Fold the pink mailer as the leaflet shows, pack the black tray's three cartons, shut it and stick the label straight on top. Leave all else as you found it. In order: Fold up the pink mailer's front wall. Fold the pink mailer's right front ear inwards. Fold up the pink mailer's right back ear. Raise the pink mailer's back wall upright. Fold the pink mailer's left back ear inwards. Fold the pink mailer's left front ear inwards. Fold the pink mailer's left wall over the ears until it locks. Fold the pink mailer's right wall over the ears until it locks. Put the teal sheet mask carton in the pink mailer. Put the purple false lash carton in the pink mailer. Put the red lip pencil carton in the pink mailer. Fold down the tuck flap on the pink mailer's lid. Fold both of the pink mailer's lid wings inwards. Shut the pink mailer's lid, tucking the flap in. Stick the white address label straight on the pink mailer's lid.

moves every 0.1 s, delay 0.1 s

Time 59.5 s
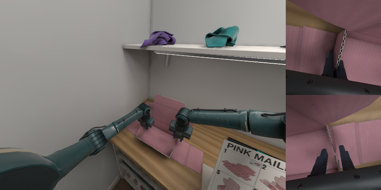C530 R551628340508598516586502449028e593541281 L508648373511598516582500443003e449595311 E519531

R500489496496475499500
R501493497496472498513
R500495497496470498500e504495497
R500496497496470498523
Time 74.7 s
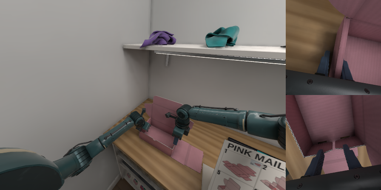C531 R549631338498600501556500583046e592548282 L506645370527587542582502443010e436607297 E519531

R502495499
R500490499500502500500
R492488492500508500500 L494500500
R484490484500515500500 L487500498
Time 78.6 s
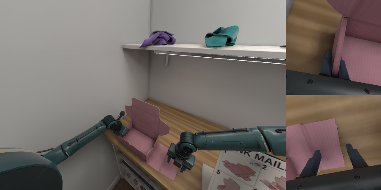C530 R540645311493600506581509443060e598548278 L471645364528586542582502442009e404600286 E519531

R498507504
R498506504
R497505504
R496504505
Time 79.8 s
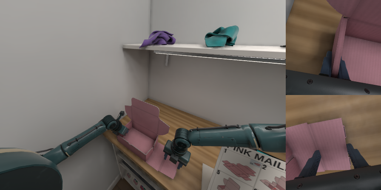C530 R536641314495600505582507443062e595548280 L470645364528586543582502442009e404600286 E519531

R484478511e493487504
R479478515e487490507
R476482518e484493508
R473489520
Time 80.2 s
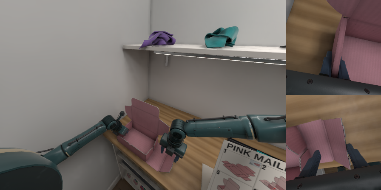C530 R530631319495600505582507443062e590542283 L470645364528586543582502442009e404600286 E519531

R472496521
R472503521
R474510520
R478515517
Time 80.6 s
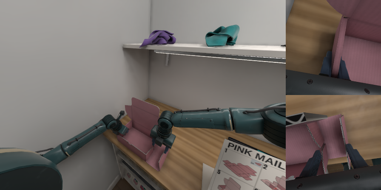C531 R518630326494600505582508443060e579545287 L471645364528586543582502442009e404600286 E519531

R483516514
R491511508
R500504502
R513494493e514488497
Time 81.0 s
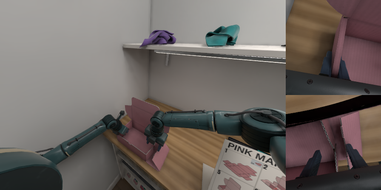C531 R513633330493600505582508443060e574549288 L471645364528586543582502442009e404600286 E519531

R525486484
R532485479
R535492477
R534505477
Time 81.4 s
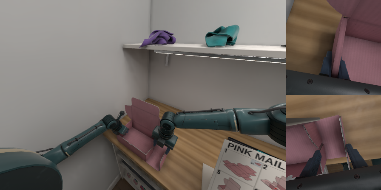C531 R526628321493600506582509443060e588542283 L470645364528586543582502442009e404600286 E519531

R530516480499500500503e525500487
R513524492499500501500
R494527505500500501500
R480528514501499501500
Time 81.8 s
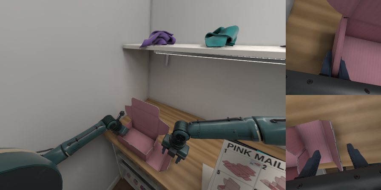C530 R533636316492600506581510443063e595544280 L470645364528586543582502442009e404600286 E519531

R475526518501500502500
R480520515
R488514510
R495509506
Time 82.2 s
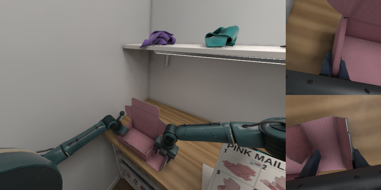C531 R524646322490599506581512443063e585555284 L470645364528586543582502442009e404600285 E519531

hold
hold
hold
R500501501500500500503
hold
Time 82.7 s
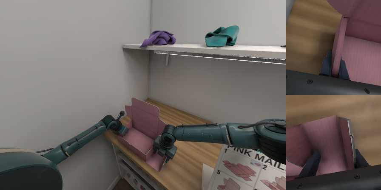C531 R524647323490599507581512443063e584555285 L470645364528586543582502442009e404600285 E519531

R498501503
R496501504
R494501505
R494500505500500500497e493498503
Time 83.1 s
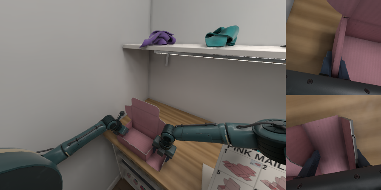C531 R523647324491599507581512443067e583556285 L470645364528586543582502442009e404600285 E519531

R495493505502500501500
R494486505505500502496
R493481506508500504500
R492479506510500506500
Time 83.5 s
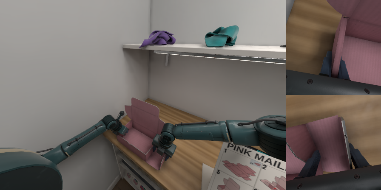C531 R522642324490599512581515443065e585551285 L470645364528586543582502442009e404600286 E519531

R490479508513501508490
R488479509515502510509
R484480511515502511500e513492495
R485482510515502511524
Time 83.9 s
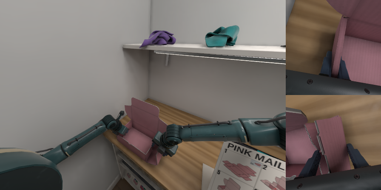C531 R519634326480594529577533446068e590547283 L470645364528586543582502442009e404600285 E519531

R485484511514502511500
R485485511512503512513
R487486510512502512500
R490488508512502512505
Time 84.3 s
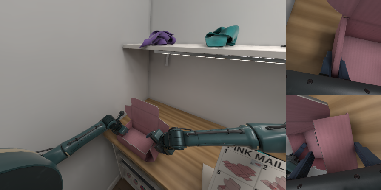C531 R512626330465580549567558454095e596551279 L470645364528586543582502442009e404600285 E519531

R492489507512502513500
R492490506512503513500e513530485
R493492505512504512500
R493494504512505511497
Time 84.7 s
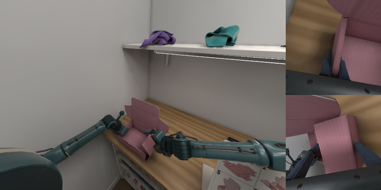C531 R509621332454562564553577463100e602564273 L470645364528586543582502442009e404600285 E519531

R494496504512505510500e504545478
R496497503511504509483e501544476
R499501501e500529483
R499504501502501502479e499512493
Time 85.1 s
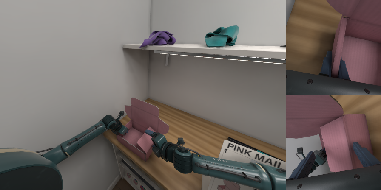C531 R509620333453547574541586471085e603580264 L470645365528586542582502442009e404600286 E519531

R499506501501500500500e499505497
R498506502500499499490
R497507503496500495500
R495507504493500490495
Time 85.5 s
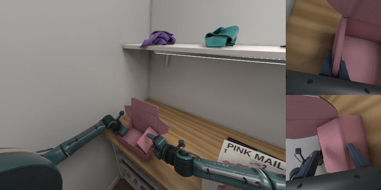C530 R510623332454550574543585470067e603581263 L470646365528586543582502442009e404600286 E519531

R495508504492501487500
R495508504492501486496e480479526
R495509504491501486500e478479525
R495509505491500486500e476482522
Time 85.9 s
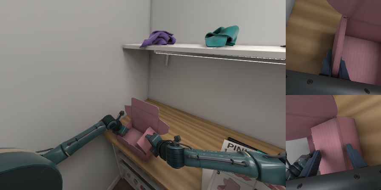C531 R509625333470568566560568458060e595570275 L470645365528586543582502442009e404600286 E519531

R496511505492500486500e475485519
R497511505493501486494
R498512505493501485500
R498512506493501485492
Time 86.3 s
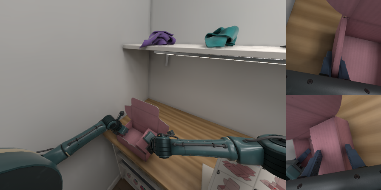C530 R508629333488581558572547450056e585565283 L470646365528586543582502442009e404600286 E519531

R499513506494501485500
R500515506494501485487e471496510
R502516505495501486500e471497509
R502515505495500487480
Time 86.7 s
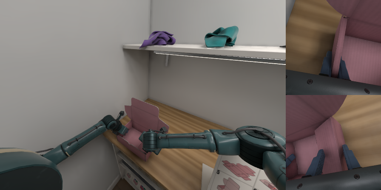C530 R509634333507586550579526444040e576563286 L470646365528586543582502442009e404600286 E519531

R503514504496500487500
R503513504497499490490
R505512502498499494500
R508511500498500497500
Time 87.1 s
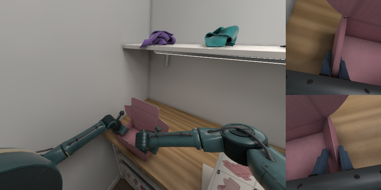C531 R511638333523587545582508443025e566563288 L470645365528586543582502442009e404600286 E519531

R511510497498500497503
R515510495498500496506
R515510494497500496500
R515510495
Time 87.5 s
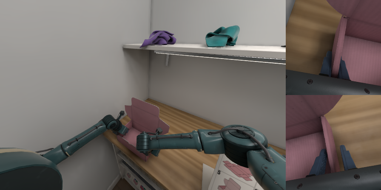C531 R515640331525586544582505443032e568564288 L470645364528586543582502442009e404600286 E519531

R512508497497501497500
R509506498
R507509499
R507513499
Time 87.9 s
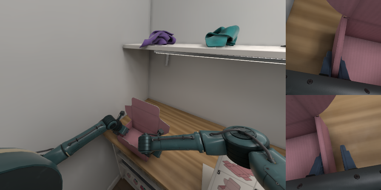C531 R516642331526587543582504443033e568565287 L471645364528586543582502442009e404600286 E519531

R506514499e496503500
R506513499
R506513500
R506514500
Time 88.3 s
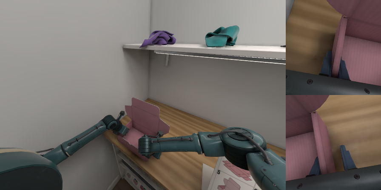C530 R516645331525587542582504443032e567566287 L471645364528586543582502442009e404600286 E519531

R506516500
R506517500
R506516500500500497500
hold
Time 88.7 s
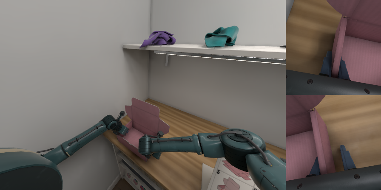C530 R515646331524588541582504443031e568567287 L471646365528586543582502442009e404600286 E519531

hold
R505507503 L499510499
R503498505 L499507499500500501500
R500488507 L499504499
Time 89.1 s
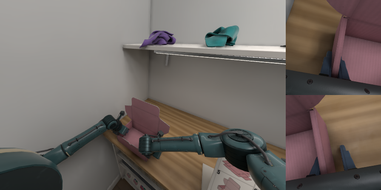C531 R515645331525588540582503443030e567567287 L471645364528586543582502442009e404600285 E519531

R498479506e495485504 L498501500
R496470500e497479505 L498500500
R497466496 L500500500
R503465496500498499500 L504500499500498501500
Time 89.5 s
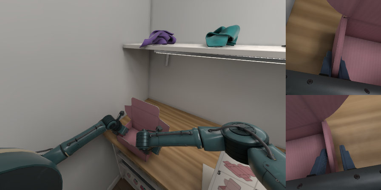C531 R514633331527587542582502443030e567560288 L470645364528586543582502443009e404600285 E519531

R509468498500497499500 L509500498500496501500
R515480501500495500500 L513501498500495501500
R521493504500494500500 L516501497500495500500
R525500507500494500500 L517501496500494501500
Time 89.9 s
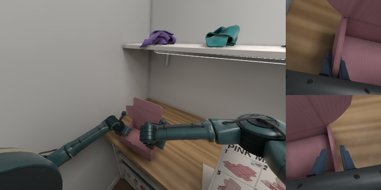C531 R520624331524587544586502449030e576553287 L475645362525586544585502448009e408603285 E519531

R526501508500494500500e524492493 L518500496500493501500
R526501508500493500500e524491492 L519500496500493501500
R525501507500493500500 L519501496501493500500
R524500507500494500500 L518501496501493500500
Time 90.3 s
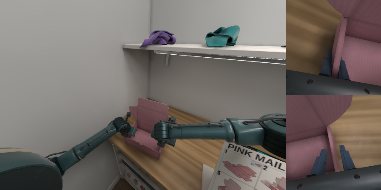C531 R531624334520586546591502458030e587551284 L483645361520586547590502457009e416607286 E519531

R522500507500494500500 L517500496500494501500
R518500505500495500500 L514500497500496501500
R514501504500496500500 L510501497500496500500
R508501503 L505501498
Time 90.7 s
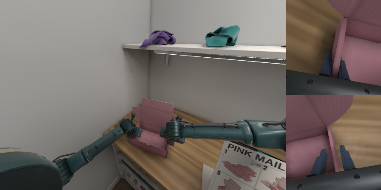C531 R539624336516586548594502465030e593550281 L489645359517586548593502464009e421609286 E519531

hold
R500500500
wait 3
R500500499 L500500500
R500500498 L499499499
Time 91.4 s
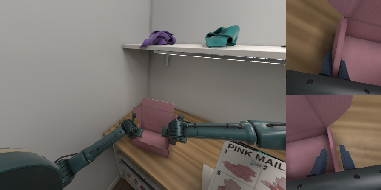C531 R540624337516586548594502466030e595549280 L490645359516586548594502465009e423610286 E519531

hold
hold
hold
R506498498500500500511 L500502500500500501510
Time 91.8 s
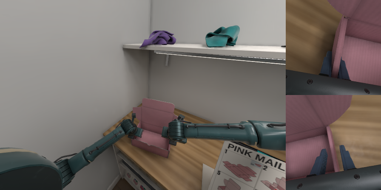C531 R540624336516586548594502466030e595549279 L490645359516586548594502465009e423610286 E519531

R511495496500500500523 L500503500500500501513
R511494496 L501503500
R509495497500500500524
R508496498e505494497 L499496501499500498500
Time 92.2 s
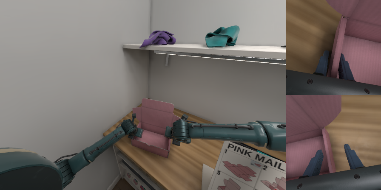C531 R545622335516586548594502466060e599548277 L490646359515586548594503465022e423610286 E519531

R508496498499500500519 L497486501499500497500
R508496498 L497476499
R508496497500500500517 L498470496500500500503
R508496497 L498469495
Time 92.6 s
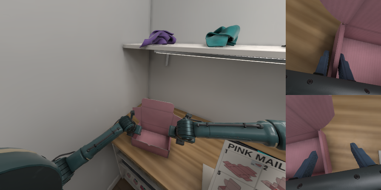C531 R548620334516587548594502466087e602545275 L489636358518586547594500465025e421609288 E519531

R509496497500500500514 L497468496
R512494496 L498464497
R516492495 L499463498
R511494496 L500476499
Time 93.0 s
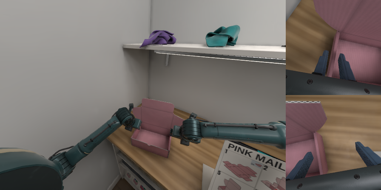C531 R554617332516586548594502466101e607544271 L488621356518586547594500465025e422606292 E519531

hold
L500500500
hold
B499499501
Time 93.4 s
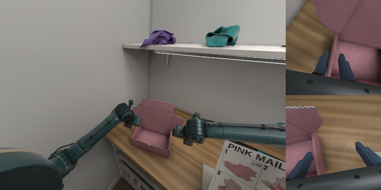C531 R554617332516586548594502466101e607543270 L488619356517586547594500465025e422605293 E519531

B497498508
B494495521
B491491536
B488487549
